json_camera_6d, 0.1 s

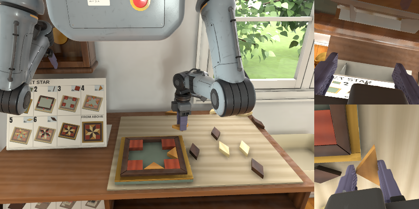R 108 91 1028, 1 90 43, -18 -42 89, 37. L -496 -173 1012, -2 51 86, 100 -2 4, 94. Base. Camera 595, 0 -91 -42
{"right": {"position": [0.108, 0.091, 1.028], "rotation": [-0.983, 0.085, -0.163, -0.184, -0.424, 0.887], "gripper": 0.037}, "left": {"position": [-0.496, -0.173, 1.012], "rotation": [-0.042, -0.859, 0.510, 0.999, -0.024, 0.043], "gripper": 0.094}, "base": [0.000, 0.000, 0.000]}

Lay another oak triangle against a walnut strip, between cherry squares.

{"right": {"position": [0.054, 0.104, 0.999], "rotation": [-0.992, 0.049, -0.114, -0.124, -0.428, 0.895], "gripper": 0.029}, "left": {"position": [-0.496, -0.173, 1.012], "rotation": [-0.042, -0.860, 0.509, 0.999, -0.024, 0.043], "gripper": 0.094}, "base": [0.000, 0.000, 0.000]}
